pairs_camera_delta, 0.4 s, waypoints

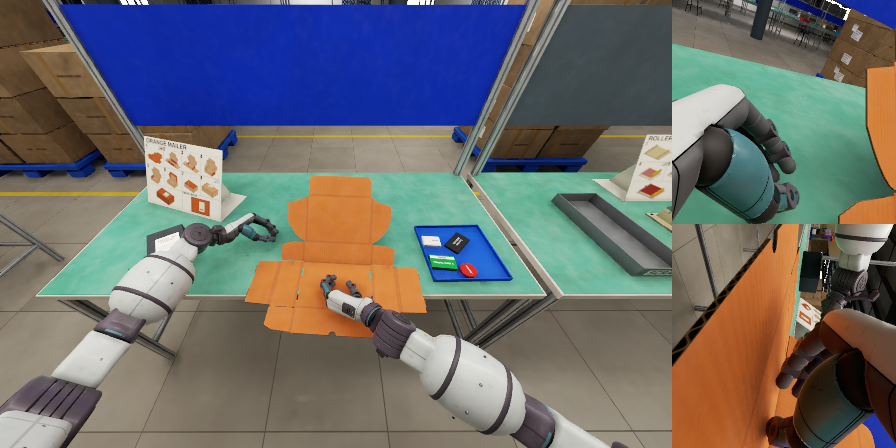R 19 200 748, -1 -30 95, -99 -13 -5, 33, tips 21 33 152, 29 87 154, 6 87 154. L -248 43 868, 79 42 44, -5 76 -65, 11, tips 21 -42 153, 30 -74 155, 6 -74 155. Base. Head 0 45. Camera 691, 0 -71 -71

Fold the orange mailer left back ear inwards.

R: position x=+0 y=+2 z=+1 rotation rx=-0.4 ry=+0.2 rz=-0.1 grip=+4 thumb thumb_x=+0 thumb_y=-3 thumb_z=+1 index index_x=+1 index_y=+0 index_z=+0 middle middle_x=+0 middle_y=+0 middle_z=+0 | L: position x=+61 y=+15 z=-15 rotation rx=-5.8 ry=+0.8 rz=-0.1 grip=+29 thumb thumb_x=+1 thumb_y=+16 thumb_z=+0 index index_x=+0 index_y=-15 index_z=+0 middle middle_x=+0 middle_y=-16 middle_z=+0 | base forward=+0 left=+0 turn_left=+0.0
